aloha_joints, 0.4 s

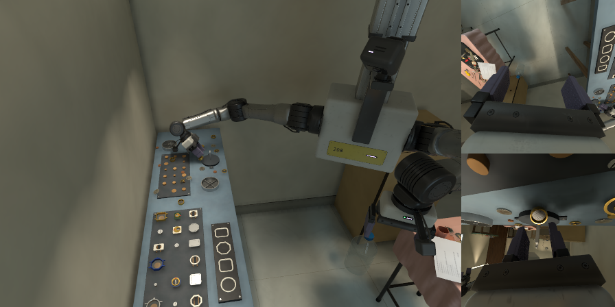R joints -61 56 61 68 101 -115 19, 53 -711 51, -7 66 -74, -92 -32 -20, 37. L joints 117 16 -100 71 -65 97 -125, 580 62 386, 0 0 -100, 0 -100 0, 94. Torso joints 338. Camera 1078 -129 914, -74 -30 -60, -36 93 -1
[2.041, 0.278, -1.738, 1.245, -1.133, 1.687, -2.187, 1.00, -1.063, 0.982, 1.059, 1.190, 1.761, -2.006, 0.339, 0.39, 0.338]

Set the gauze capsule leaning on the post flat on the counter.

[2.041, 0.278, -1.738, 1.245, -1.133, 1.687, -2.186, 1.00, -1.034, 0.980, 1.012, 1.169, 1.745, -1.979, 0.316, 0.39, 0.338]
